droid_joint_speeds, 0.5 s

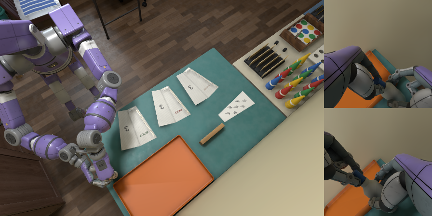R joints 74 26 -47 86 -3 -30 131, 716 -44 61, 55 80 -25, 82 -57 -2, 30, tips 15 24 124, 24 69 125, 6 69 125, -10 43 56. L joints 110 4 -58 60 36 -72 36, 720 -40 117, 11 -3 -99, -97 21 -12, 2, tips 12 -34 124, 16 -59 126, 6 -45 62, -10 -43 56. Torso joints 303. Base. Camera 882 134 1021, -29 22 -93, 59 81 1

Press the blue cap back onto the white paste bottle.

[0.00, 0.00, 0.00, 0.01, 0.00, 0.00, 0.00, 0.84, 0.000, 0.000, 0.000, 0.000, 0.000, 0.000, 0.000, 0.000, 0.000, 0.000, 0.000, 0.000, -0.02, 0.01, 0.00, 0.01, -0.01, 0.01, 0.01, 1.00, 0.005, 0.001, 0.001, 0.000, 0.000, 0.000, 0.000, 0.000, 0.000, 0.000, 0.000, 0.000, 0.000, 0.000, 0.000, 0.000]
